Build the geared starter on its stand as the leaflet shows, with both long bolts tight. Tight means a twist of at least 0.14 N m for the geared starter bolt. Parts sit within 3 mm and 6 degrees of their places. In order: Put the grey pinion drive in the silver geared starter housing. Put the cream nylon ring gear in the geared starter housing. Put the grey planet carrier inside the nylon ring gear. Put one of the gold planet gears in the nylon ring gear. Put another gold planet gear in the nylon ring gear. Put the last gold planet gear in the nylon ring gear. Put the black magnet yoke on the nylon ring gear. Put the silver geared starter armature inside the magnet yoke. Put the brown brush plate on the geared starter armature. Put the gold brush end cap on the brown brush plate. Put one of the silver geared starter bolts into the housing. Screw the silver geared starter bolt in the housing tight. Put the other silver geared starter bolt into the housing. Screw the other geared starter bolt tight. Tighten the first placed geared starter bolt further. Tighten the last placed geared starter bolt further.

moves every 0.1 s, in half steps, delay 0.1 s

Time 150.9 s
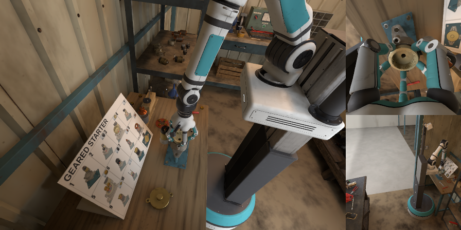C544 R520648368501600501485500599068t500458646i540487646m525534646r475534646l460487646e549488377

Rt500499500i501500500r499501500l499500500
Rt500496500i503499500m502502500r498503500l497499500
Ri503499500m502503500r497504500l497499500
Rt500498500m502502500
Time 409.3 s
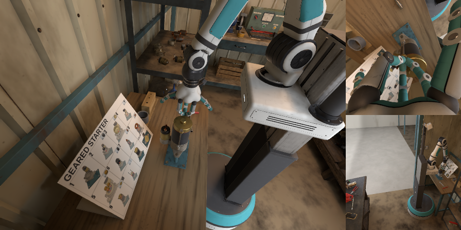C544 R522621381500600500476500403000t500495642i611464630m506505644r494506643l390465630e573470389

R501508502498606501500
R501508502498606501500
R499508503500606500500
R499508503499606498500
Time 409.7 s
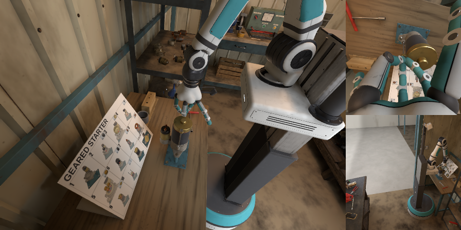C544 R522621381499600500414500449000t500495642i611464630m506505644r494506643l390465630e573470389

R499508503498606501500
R501508502498608501500
R501508502500608500500
R499508503500606500500
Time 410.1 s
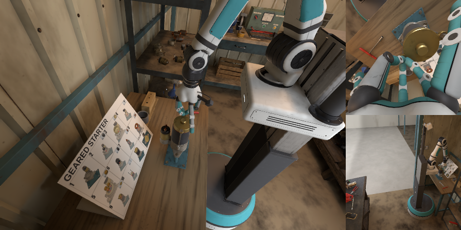C544 R522621380500600500403500525000t500495642i611464630m506505644r494506643l390465630e573470389

R501508502500606500500
R501508502500606500500
R501508502500606500500
R502508504500606500500
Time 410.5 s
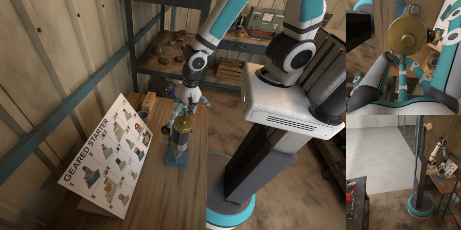C544 R522621380500600500449500586000t500495642i611464630m506505644r494506643l390465630e573471389

R502508504500606500500
R502508504500606500500
R502508504500602500500
R502508504500582500500
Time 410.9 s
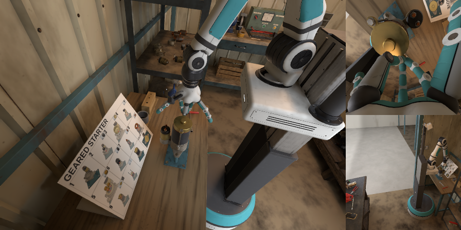C544 R522621380500600500525500597000t500495642i611464630m506505644r494506643l390465630e573471389

R501508502500562500500
R501508502500548500500
R501508502500540500500
R501508502500538500500
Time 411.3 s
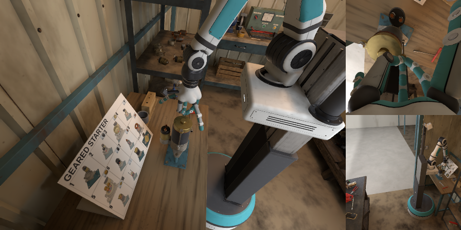C544 R522621380500600500569500573000t500495642i611464630m506505644r494506643l390465630e572471389

R501508502500540500500
R501508502500540500500
R501508502500536500500
R501508502500522500500
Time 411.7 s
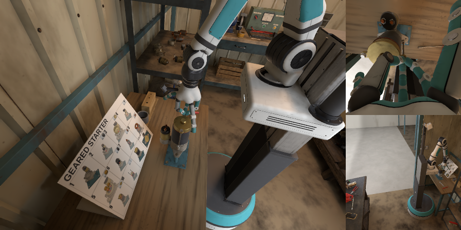C544 R522621381500600500587500550000t500495642i611464630m507505644r494506643l390465630e572471389

hold
hold
R501502502t500514490m489488489r510489491l499499499
R501496502t500505497m496496497r503496497l499500500
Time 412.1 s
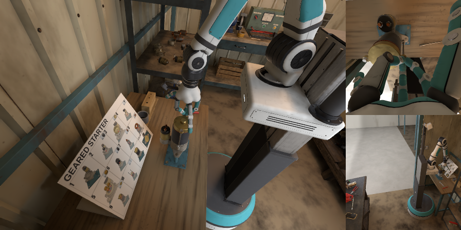C544 R522621381500600500591500541000t500495642i611464630m507505644r494506643l390465630e572471389

Rt500499500m500501500r500501500l500501500
Rt500498500m501501500r499501500l501500501
R503498501t500491502m504507501r497506501l499500500
Rt500491503r497506502l498499499
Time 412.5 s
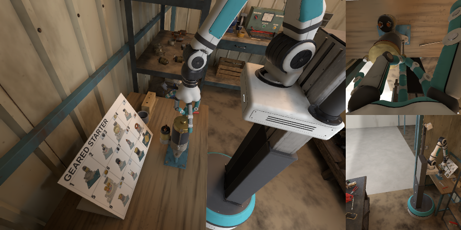C544 R522621381500600500591500541001t500494642i611464630m507507645r493507644l390465631e573470389

hold
Rt500496502i501499499m501503501
Rt500497502m500502501r499502501
hold
R503500503500494500500t500498501
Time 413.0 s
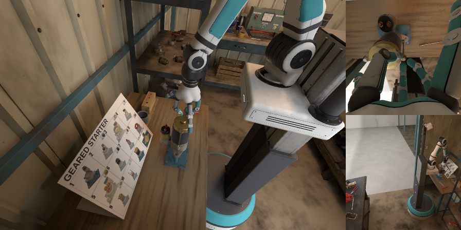C544 R522621380500600500591500541016t500484646i612464629m510513646r490513645l388464629e573470389

R503500503500456500500r500501501l499499500
R501498502500416500500
R501498502500398500500
R503498501500394500500
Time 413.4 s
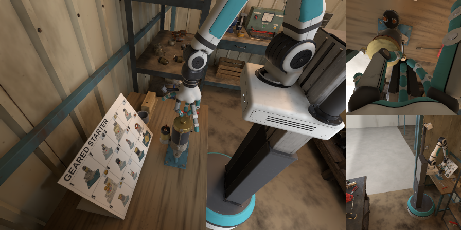C544 R522621381500600500573499568019t500482647i612463629m510514646r490514647l386463628e573470389

R503500501500394500500
R503498501500394500500
R503498501500394500500
R503498501500394500500
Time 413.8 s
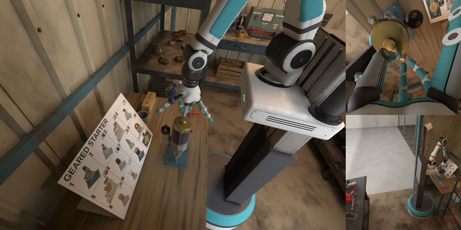C544 R522621381500600501503499600019t500482647i612463629m510514646r490514647l388463630e573470389

R501500502500394500500
R502500504500394500500
R503498503500394500500
R503498501500394500500
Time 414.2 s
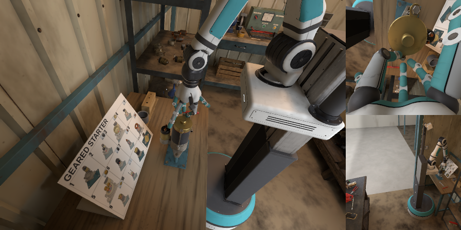C544 R522621381500600501431499572019t500482647i612463629m510514646r490514647l388463630e573470389

R503498501500394500500
R503500501500400500500
R503502501500438500500
R501506502500478500500
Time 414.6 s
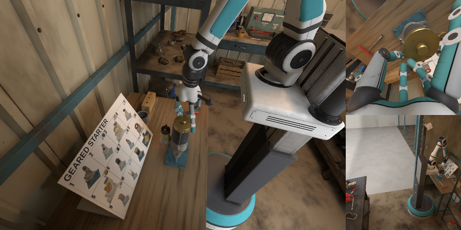C544 R522621381499600500400499502019t500482647i612463629m510514646r490514647l388463630e573470389

R501504502
Rm501502501
hold
Rm501503502
Rt500502500m500501502r501498500l499500499
Rt500505500m498498501r503496500
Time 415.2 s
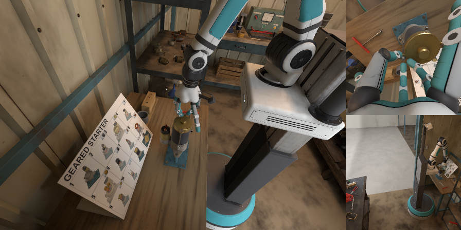C544 R522621381499600500400499492018t500482647i612463629m510513645r490514647l388463630e573470389

Rt500505500m498498501r503496500
Rt500505500m497497501r503495500
Rt500500499m497497501
Rt500504498m499500499r502498498
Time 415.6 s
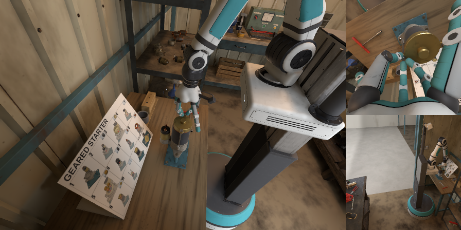C544 R522621381499600500400499492009t500487647i612463629m507510646r492510647l389464631e573470389

Rt500511493i498501502m496495495r506493494l501500500
Rt500518489i496502504m493490491r509489490l503501503
Rt500523484i494502505m489485488r513484486l505502505
Rt500524482i494502505m487484486r514482484l505502504
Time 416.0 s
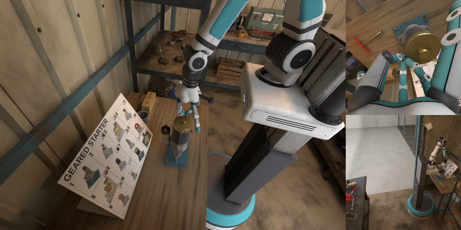C544 R522621381499600500400499492003t500491644i610464632m507508644r494507645l393465634e573471389

Rt500516489i494502505m489488490r511487489l505502504
Rt500517487i494502505m489488489r511487488
Ri494502504m489487489l501500500
Rt500518486i506498494m489487488l494498495
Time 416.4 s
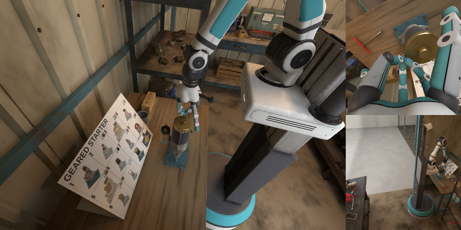C544 R522621381499600500400499492000t500494643i603467637m506506643r495505643l399467640e573470389

Ri508497493l494498495
Ri510497492l494498496
Rl494498495
Rl494498495
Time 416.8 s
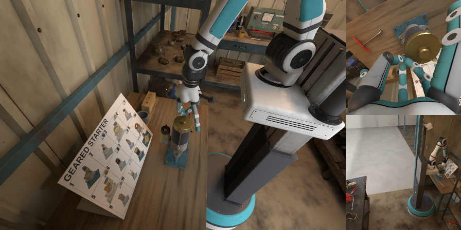C544 R522621381499600500400499492000t500494643i610464631m506506643r495505643l397467638e573470389

Rl495498495
Rl495498495
hold
hold
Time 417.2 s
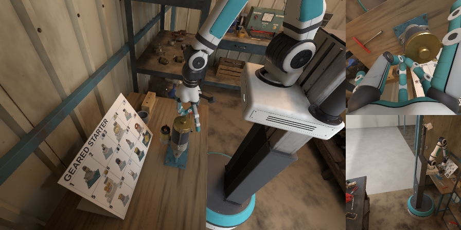C544 R522621381499600500400499492000t500494643i611464630m506506643r495505643l391464632e573470389

hold
R502514499
R502522499500506500500
R500524500499532498500t500515489m492491492l499500499
R500524500499558498500r509490491
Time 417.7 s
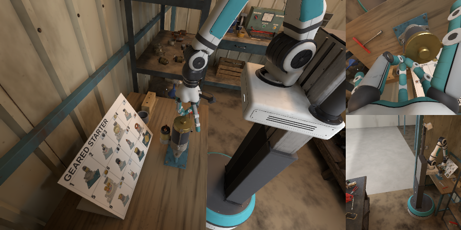C544 R522621381499600500400499493000t500494642i611464630m506506643r495505643l389464631e573470389

R500524500500560500500
R500522500500550500500
R500522500500544500500
R500522500500542500500m494493495
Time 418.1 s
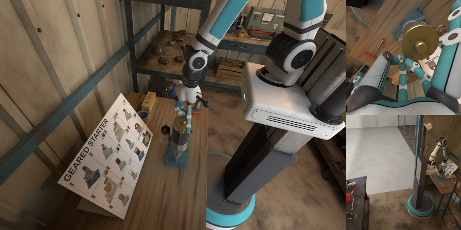C544 R522621381500600500405500531000t500495642i611464630m506507643r495505643l389464630e572471389

R500522500500540500500
R500522500500540500500
R498522501500542500500
R498522501500542500500
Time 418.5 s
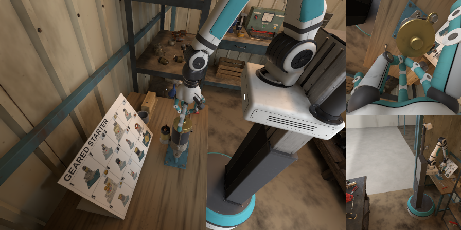C544 R522621381500600500418500558000t500495642i611464630m507507643r495505643l388464630e573471389

R498522501500542500500
R498522501500540500500
R498522501500540500500
R498522501500542500500
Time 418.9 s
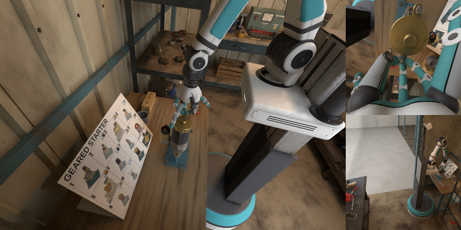C544 R523621381500600500439500579000t500495642i611464630m507506643r495506643l388464630e573471389

R498522501500542500500
R496522502500542500500
R496522502500542500500
R496522502499540498500
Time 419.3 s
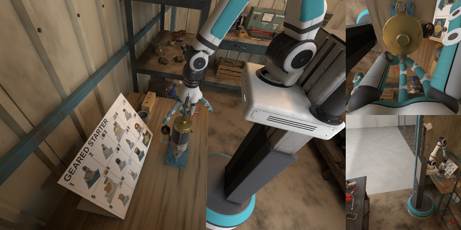C544 R523621381499600500464500593000t500495642i611464630m508506643r495506643l388464630e573471389

R496522502499540498500
R496522502500542500500
R496522502500542500500
R494522502500542500500
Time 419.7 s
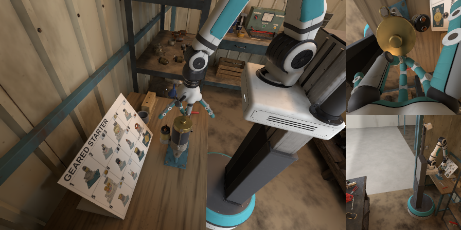C544 R523621380500600500493500600000t500495641i611464630m509506643r496506643l388464630e573471389

R495522504500542500500
R495522504500542500500
R497522503500542500500
R498522505500540500500
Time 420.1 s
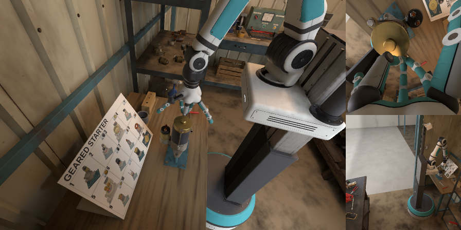C544 R523621380500600500523500597000t500496641i611464630m509506643r496507643l388464630e572471389

R498522505499540498500
R498522505499542498500
R498522505500542500500
R499522507500542500500
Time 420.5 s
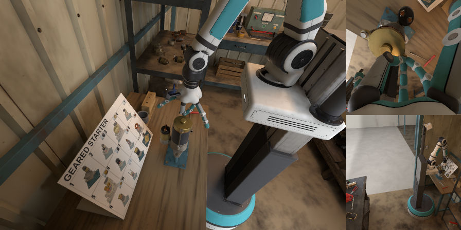C544 R522621380500600500549500587000t500496641i611464630m510506643r496507643l388464630e572471389

R499522507499542498500
R499522507499542498500r505490494
R500522506500542500500m491494495
R500522506500542500500
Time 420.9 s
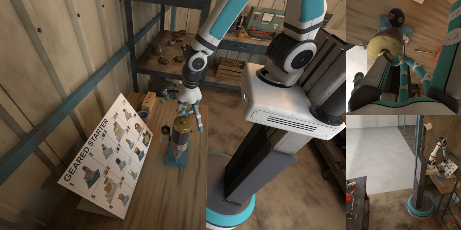C544 R522621380500600500573500569000t500496641i611464630m510506643r496508643l388464630e572471389

R501522508501542497500m492495495
R501522508501538497500
R503522507499524498500t500510493
R503522507
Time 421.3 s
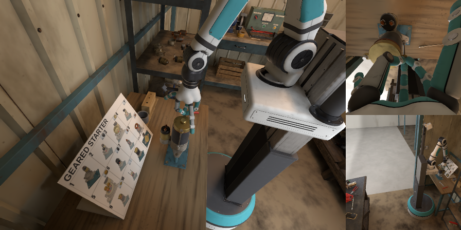C544 R522621380500600500589500545001t500496641i611464630m511505643r497509643l388464630e572471389

R503522507500504500500
hold
hold
R503508507501502497500t500508495m494497497r503491496
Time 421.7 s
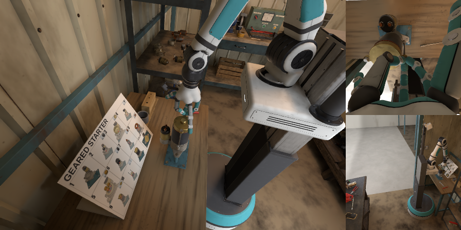C544 R522621380499600500591501542001t500496641i611464630m511505643r497509643l388464630e572471389

R503496507t500503499m498499499r501497499
R502496506t500500499m501501500r500501500
Rt500500499
Rt500496500m502503501r499503500
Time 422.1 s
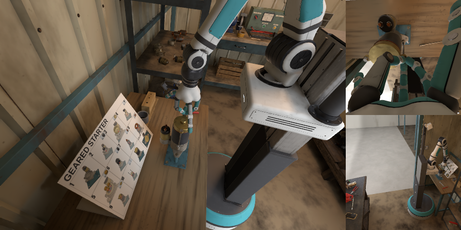C544 R522621381500600500591500541001t500495641i611464630m511505643r496508644l388464630e573470389

Rt500496501r498503500
Rt500495502m500503501r497503501
Rt500493503m499505502r496503502l499500500
Rt500493503i501499499m499505502r496503502
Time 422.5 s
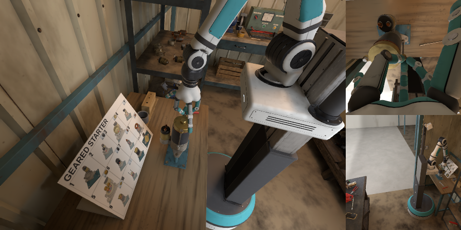C544 R522621381501600500591499541008t500491642i611464630m512508644r494511644l388464630e573470389

Rt500494503m499505502r497502502
R503498503500492500500t500496502
R503498501500456500500r498501501
R501500502500416500500
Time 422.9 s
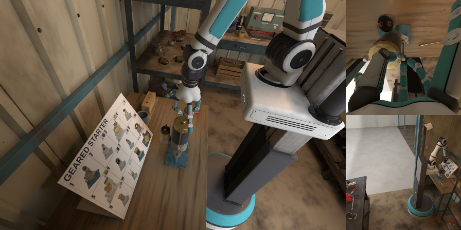C544 R522621381501600500590499543017t500483646i612463629m510513646r491514646l387464629e573470389

R501500502500398500500
R503500501498394501500m500501500
R503500501498394501500
R503498503500394500500
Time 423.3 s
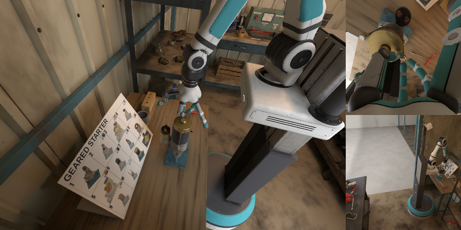C544 R522621380500600500541500591019t500482646i612463629m510514646r489515647l387464630e573470389

R503498503500394500500
R503500501500394500500
R501500502500394500500
R501498502500394500500
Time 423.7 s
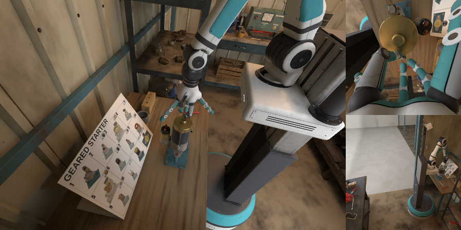C544 R522621381500600500455500589019t500482646i612463629m510514646r489515647l387464630e573470389

R503498501500394500500
R503500501500394500500
R503500501500394500500
R503500501500402500500
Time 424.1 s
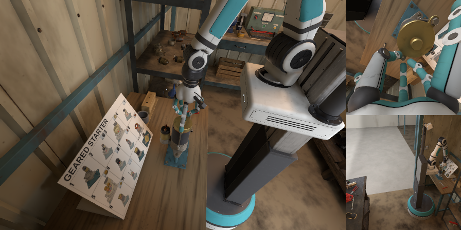C544 R522621381500600500408500539019t500482646i612463629m510514646r489515647l387464630e573470389

R503502501500438500500
R503506501500478500500
hold
R503502503m501501501
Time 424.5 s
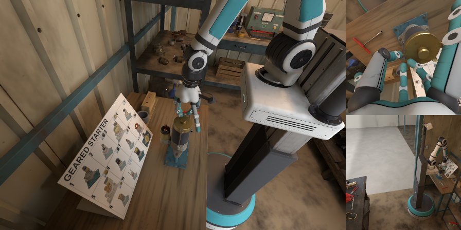C544 R522621380500600500400500492019t500482646i612463629m510514646r489515647l387464630e573471389

hold
Rm501501502
R503502503500500500500t500501500r501499500
Rt500504501m498498501r503496500
Rm498497501
Rt500505500m497497500r503496500
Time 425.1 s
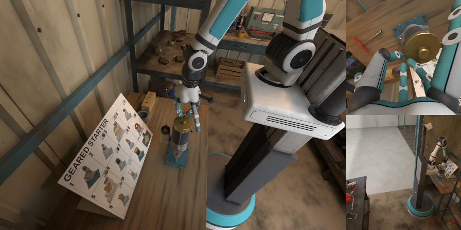C544 R522621381499600500400499492017t500484646i612463629m510513646r490514647l387464630e573470389

Rt500505500m497497501r503496500
Rt500504498i500500501m499499499r502497498
Rt500511493i498501502m495494495r506492494l502500502
Rt500511492i494502505m495493494l507502506
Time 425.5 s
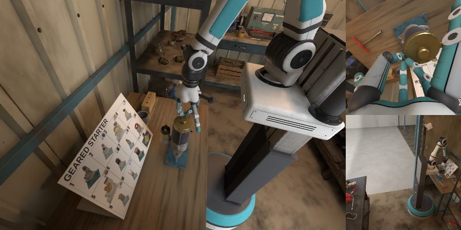C544 R522621381499600500400499492007t500488648i613463629m507509646r493509647l387464630e573470389

Rt500512492i494502505m494492494r506492494l507502506
Ri494502505r506492494l506502505
Rt500508496i494502504m496495497r504494496l505501504
Rt500502499i495502504m499498499r502497498l502501502
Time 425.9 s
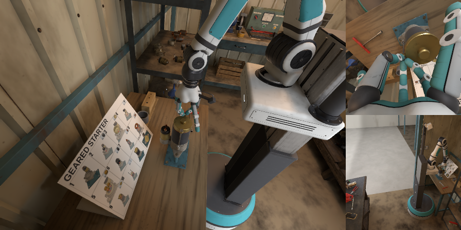C544 R522621381500600500400500492003t500491644i606465634m506508644r494508645l394466635e573471389

Rt500499501i498501502m499500500r501500500l499500499
Ri501500500l496499497
Ri502499498
Ri505498495l494498495
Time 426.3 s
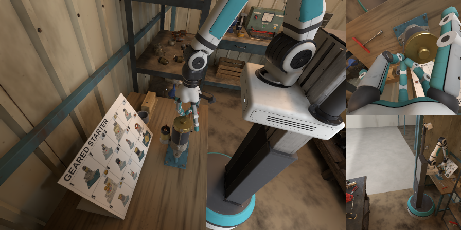C544 R522621381500600500400500492003t500490645i603466637m506508644r494508645l396466637e573470389

Ri507498494l495498495
Ri507498494r502500499l495498495
Rl495498495
hold
